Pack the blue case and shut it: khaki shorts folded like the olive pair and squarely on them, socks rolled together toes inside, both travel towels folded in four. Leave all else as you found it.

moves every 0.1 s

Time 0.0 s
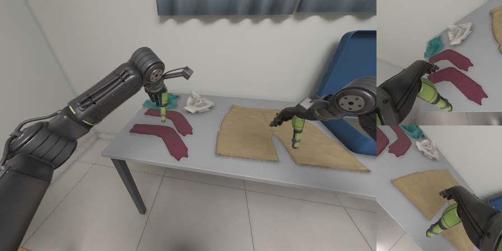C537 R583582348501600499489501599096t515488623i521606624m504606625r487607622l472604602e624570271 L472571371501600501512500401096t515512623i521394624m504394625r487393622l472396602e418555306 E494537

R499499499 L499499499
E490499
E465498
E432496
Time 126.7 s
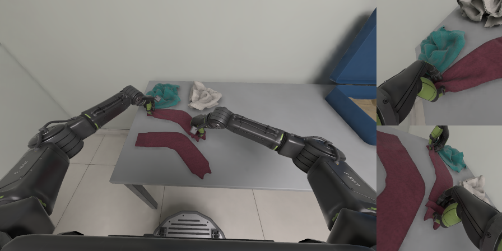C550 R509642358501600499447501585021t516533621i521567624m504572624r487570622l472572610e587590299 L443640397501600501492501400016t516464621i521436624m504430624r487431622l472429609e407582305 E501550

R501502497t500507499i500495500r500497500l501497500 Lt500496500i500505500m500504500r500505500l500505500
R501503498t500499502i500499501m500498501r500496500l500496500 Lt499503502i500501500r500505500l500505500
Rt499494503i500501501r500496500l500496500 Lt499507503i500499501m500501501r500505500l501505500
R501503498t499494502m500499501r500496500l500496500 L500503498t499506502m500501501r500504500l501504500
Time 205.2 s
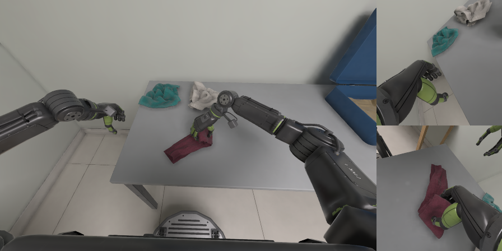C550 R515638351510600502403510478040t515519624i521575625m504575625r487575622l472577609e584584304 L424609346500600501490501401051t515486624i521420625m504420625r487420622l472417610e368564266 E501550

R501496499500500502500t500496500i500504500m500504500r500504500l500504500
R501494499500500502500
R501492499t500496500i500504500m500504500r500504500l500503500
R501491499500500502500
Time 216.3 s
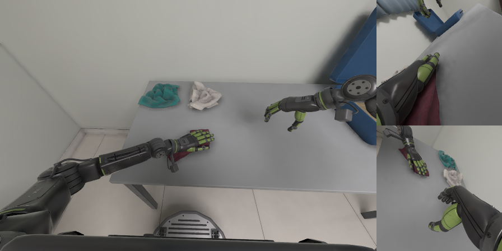C550 R586604343500600500419500559070t515504624i521589625m504589625r488589622l473589609e628562259 L507652341538590520421543457029t555396574i527357597m504347602r482355597l460377585e404606286 E501550

L492498491501491500500
L492498491500493500500
L491499492500495500500
L490498493
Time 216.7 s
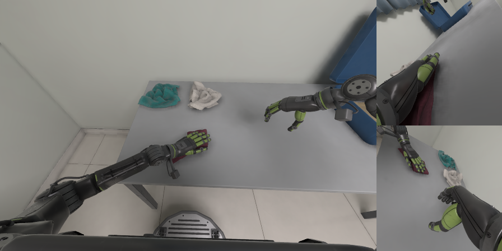C550 R586604343500600500419500559070t515504624i521589625m504589625r488589622l473589609e628562259 L503652338536590524426543448029t555396574i527357597m504347602r482355597l460377585e403613275 E501550

L490498494
L490498494
L490498494
L489498494
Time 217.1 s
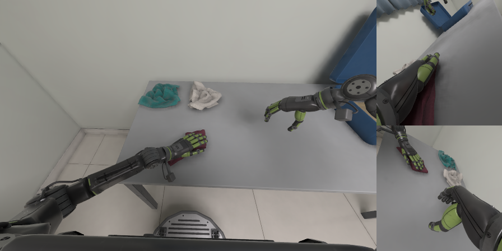C550 R586604343500600500419500559070t515504624i521589625m504589625r488589622l473589609e628562259 L499651336536590524426543448029t555396574i527357597m504347602r482355597l460377585e400612272 E501550

L489498494
L490498493
L490498494
L490498494
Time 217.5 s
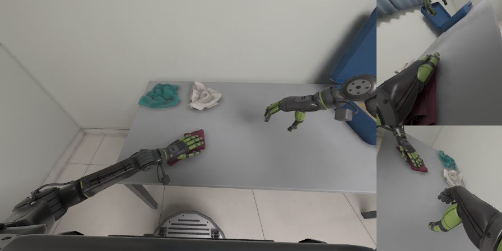C550 R586604343500600500419500559070t515504624i521589625m504589625r488589622l473589609e628562259 L495651333536590524426543448029t555396574i527357597m504347602r482355597l460377585e396610270 E501550

L490497494
L489497493
L490498494
L493498496
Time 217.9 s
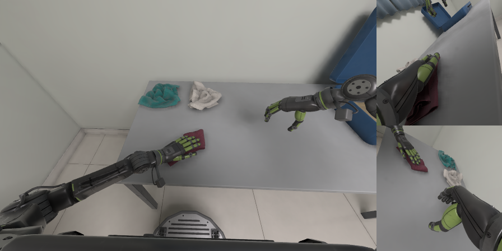C550 R586604343500600500419500559070t515504624i521589625m504589625r488589622l473589609e628562260 L491650331536590524426543448029t555396574i527357597m504347602r482355597l460377585e392608267 E501550

hold
hold
L499499499
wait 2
L499495499
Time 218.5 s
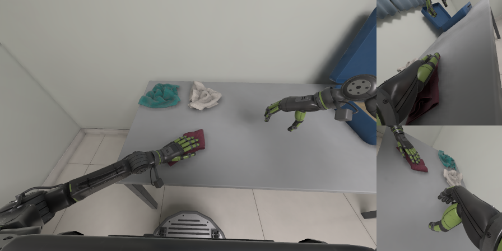C550 R586604343500600500419500559070t515504624i521589625m504589625r488589622l473589609e628562259 L490650330536590524426543448029t555396574i527357597m504347602r482355597l460377585e391608267 E501550

L499490499
L499484500500500501500
L499481500
L499479501500503500500
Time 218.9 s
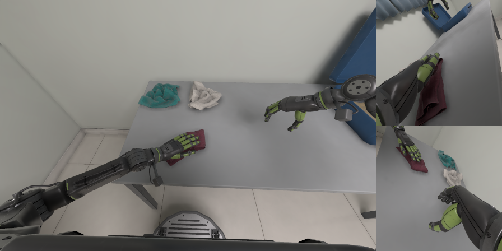C550 R586604343500600500419500559070t515504624i521589625m504589625r488589622l473589609e628562259 L490645330535591524426542448029t555396574i527357597m504347602r482355597l460377585e390606268 E501550

L499479502500506500500
L499479504500507500500
L499480505500507500500
L500483505500506500500
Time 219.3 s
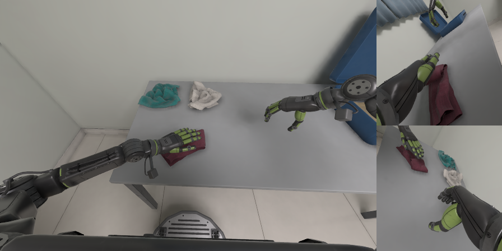C550 R586604343500600500419500559070t515504624i521589625m504589625r488589622l473589609e628562259 L490636332537591521421542456029t555396574i527357597m504347602r482355597l460377585e387598276 E501550

L500488505500504500500
L499493502500502499500
hold
L499499499
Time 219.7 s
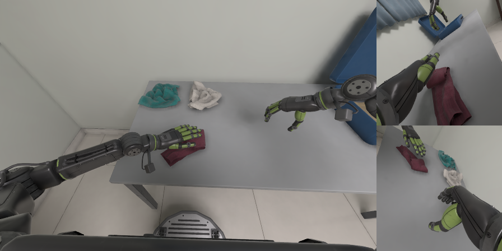C550 R586604343500600500419500559070t515504624i521589625m504589625r488589622l473589609e628562259 L490632333538591519419542459029t555396574i527357597m504347602r482355597l460377585e386594279 E501550

hold
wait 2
L500500499
hold
hold
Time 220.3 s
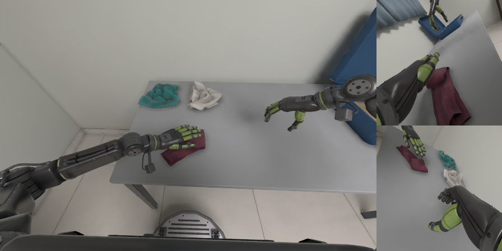C550 R586604343500600500419500559070t515504624i521589625m504589625r488589622l473589609e628562259 L491633333538591519419542459029t555396574i527357597m504347602r482355597l460377585e386595279 E501550

L500499499
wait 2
R494499501500498500500t500499500i500501500m500501500r500502500l500504499 L490496499
R487500502500495500500t500497500i500503500m500504500r500504500l499505498 L479493499500499500500
R480501504500491500500e495503515 L466490500500498500500
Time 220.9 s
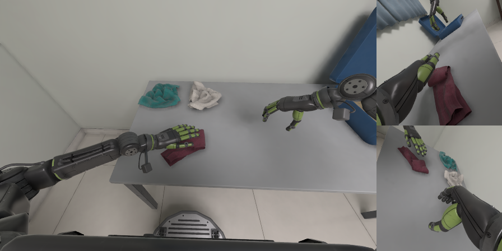C550 R584604343500600500417500556072t515503624i521590625m504590625r488591622l473592608e627563261 L486632333537591520420542458029t555396574i527357597m504347602r482355597l460377585e383592277 E501550

R475502506500489500500t500495500i500504500m500505500r500504500l500504498 L459488500500497500500
R471503507500488500500i500503500 L455487500500496500500
R471505507500488500500t500495500i500505500m500504500r500504500l500503499 L456487499500496500500
R470505506501487500500l500501500 L455486500500496500500
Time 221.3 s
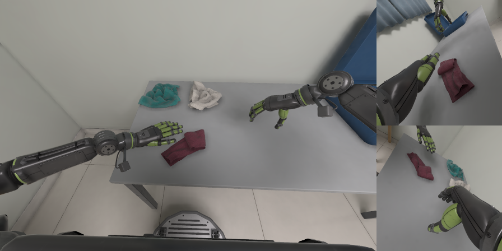C550 R573606346500600500409500541083t515498624i521595625m504596625r488596622l472596606e623566271 L469626333536591522422542454029t555396574i527357597m504347602r482355597l460377585e373578269 E501550

R468505506501486500500t500495500i500505500m500505500r500505499l500504498 L455487499500496500500
R465506506500484500500 L456487499500496500500
R463507506500484500500t500495499i500504500m500506500r500506500l500505497 L459488500500495500500
R462508505500483500500i500503500 L464489500499495500500
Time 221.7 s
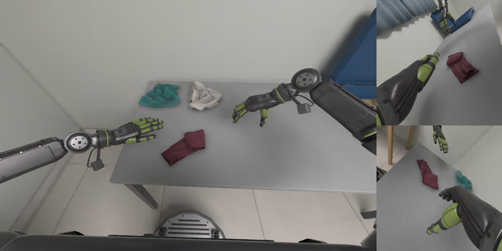C550 R558609349500600500402500519094t515492624i521602625m504601625r488602621l473598606e616571283 L450621333535590525425543449029t555396574i527357597m504347602r482355597l460377585e366567257 E501550

R462508504500483500500t500496499i500504499m500505500r500505500l499507497 L471491499499495500500
R462509502500483500500e475505527 L479494499500496500500
R461510501500483500500 L486497499500496500500
R460511501501483501500 L492498499
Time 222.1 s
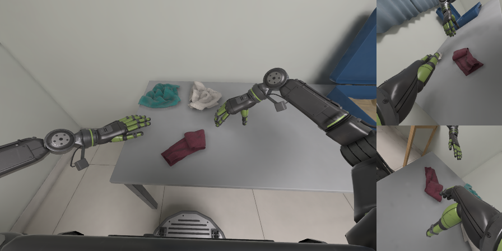C550 R541614351500600499400500493096t515488623i521605624m504606625r488606622l472604602e605574294 L440619333533591526429542444029t555396574i527357597m504347602r482355597l460377585e364561251 E501550

R458512500500483502500t500501500i500499500 L495499499
R457514499500483502500i500499500l500499501 L496499499
R457514499500484502500t500502501r500499500 L497499499
R458515498500484502500t500499500m500499500 L498499499
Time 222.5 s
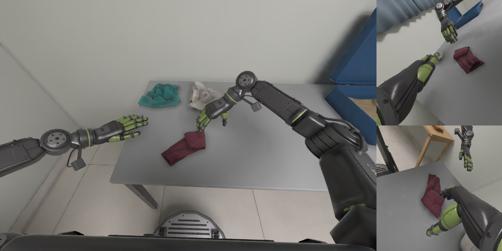C550 R522620351498600498405497468096t515490623i521604624m504606625r488606622l472604603e590578304 L438619333533591526429542444029t555396574i527357597m504347602r482355597l460377585e364560250 E501550

R461514497500484502500t500499500e462504517 L499499499
R468512497500487502500e468502513
R478508497500491501500
R489505497
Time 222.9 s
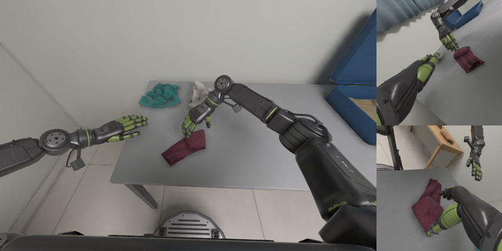C550 R508626350496600497414495450096t515489623i521604624m504605625r488605622l472603603e576580309 L438619333533591526429542444029t555396574i527357597m504347602r482355597l460377585e365560250 E501550

R497500499500499501500
hold
hold
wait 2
R502499499
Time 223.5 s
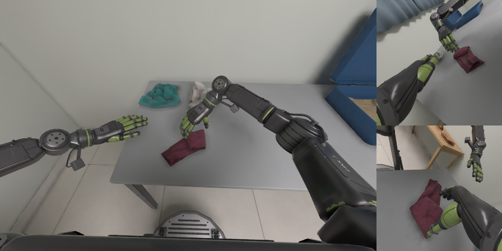C550 R507626350495600497414494449096t515489623i521604624m504605625r488605622l472603603e575580310 L438619333533591526429542444029t555396574i527357597m504347602r482355597l460377585e364560250 E501550

R503500499 L502498499
R503499499
R502499499
hold
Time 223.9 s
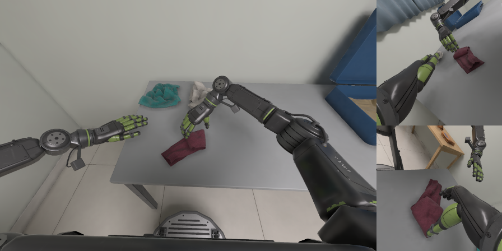C550 R507626350495600497414494449096t515489623i521604624m504605625r488605622l472603603e575580309 L438619333533591526429542443029t555396574i527357597m504347602r482355597l460377585e364560250 E501550

hold
R502506498
R503514496
R504517495
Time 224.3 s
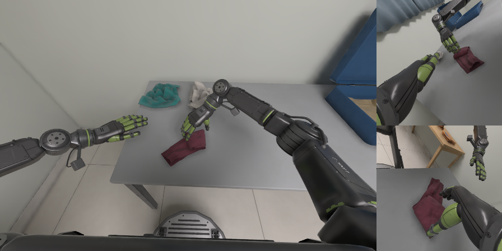C550 R508630349495600497414494449096t515489623i521604624m504605625r488605622l472603603e576581309 L438619333533591526429542444029t555396574i527357597m504347602r482355597l460377585e364560250 E501550

R504517495i500501500l500501500
R503516496
R503515496
R502509497
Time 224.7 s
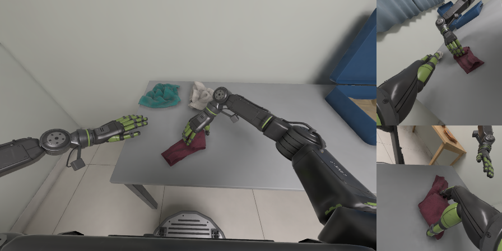C550 R509637347495600497414494449096t515489623i521605624m504605625r488605622l472602604e576585307 L438619333533591526429542444029t555396574i527357597m504347602r482355597l460377585e364560250 E501550

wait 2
R501499499
hold
R501501499
R501503499
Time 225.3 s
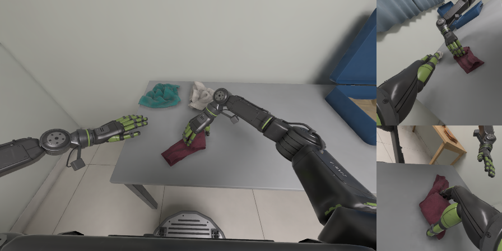C550 R509638347495600497414494449096t515489623i521605624m504605625r488605622l472602604e576586307 L438619333533591526429542444029t555396574i527357597m504347602r482355597l460377585e364560250 E501550

R501504499
R501504499
R500503499501499501500
R500503499
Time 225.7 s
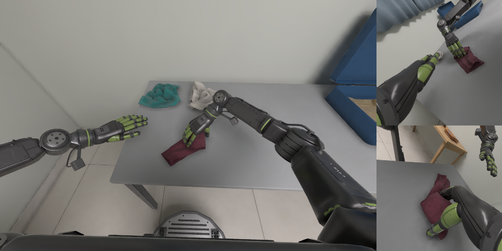C550 R509640347495600497415494448096t515489623i521605624m504605625r488605622l472602604e576587306 L438619333533591526429542444029t555396574i527357597m504347602r482355597l460377585e364560250 E501550

hold
hold
hold
R501499499
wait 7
Rr500498500l500501500
R500499499t500505501i500498500m500499500r500495500l500498501
Rt500503501i500497501m500497500r500498500l500499500
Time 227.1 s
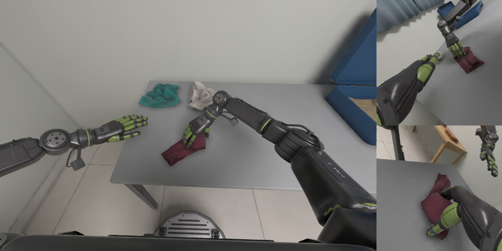C550 R509641347495600498415494448096t515490624i521604625m504605625r488603622l472602604e576587306 L438619333533591526429542444029t555396574i527357597m504347602r482355597l460377585e364560250 E501550

R499499498499500500500t500505501i500497501m500496500r500494500l500496502
R499498498t500502500i500497501m500496500r500499500l500501500
R499498498t500504501i500496501m501500500r500496500l500497502
Rt500501500i500496500m500497500r500499500l500501500
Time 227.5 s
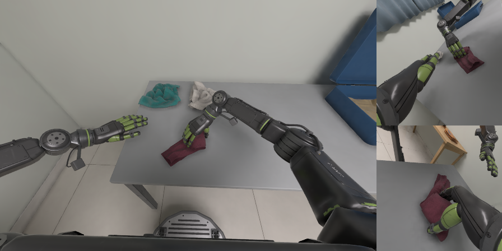C550 R508640347495600496415494448091t515495625i521600626m504601625r488599622l472600605e575587306 L438619333533591526429542444029t555396574i527357597m504347602r482355597l460377585e364560250 E501550

R500499498500501501500t500503501i500499500m500499500r500497500l500497502
R499499498t500507501i500499500m500498500
Rt500512501i500496501m500497500r500498500l500497501
R499499499
